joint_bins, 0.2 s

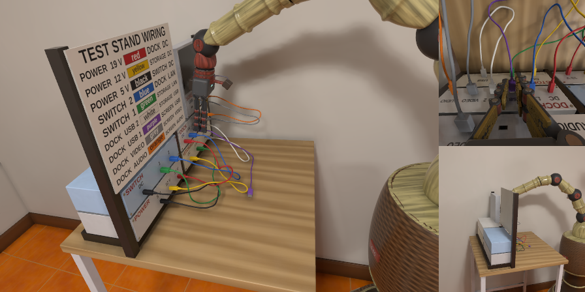R joints 25 29 17 70 4 53 -17, 708 -301 152, 19 -3 -98, 17 99 0, 15. Torso joints 115. Base. Camera 515 573 549, 14 -87 -48, -99 -10 -10

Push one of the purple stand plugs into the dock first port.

128 131 126 124 128 130 129 0 128 128 128 128
